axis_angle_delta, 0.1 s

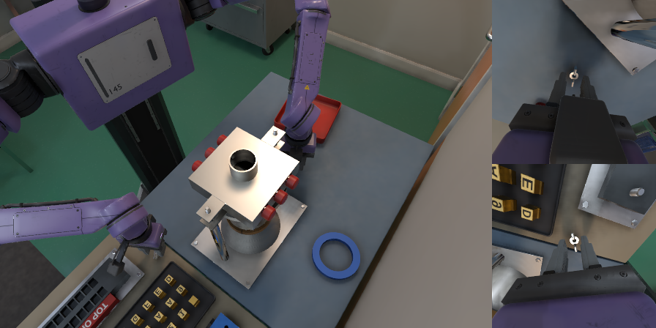R 425 -210 37, 0 0 -100, -75 -66 0, 27. L 480 227 36, 0 0 -100, -75 -66 0, 30. Base. Camera 805 -171 823, -45 31 -84, 65 76 -6

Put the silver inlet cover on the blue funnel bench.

right position: 0.8 0.2 4.2; rotation: 0.00 0.00 -1.00 3.0; gripper: 3.0
left position: -0.7 -0.1 5.9; rotation: -0.31 -0.02 0.95 1.6; gripper: 3.4
base: 0.0 0.0 0.0
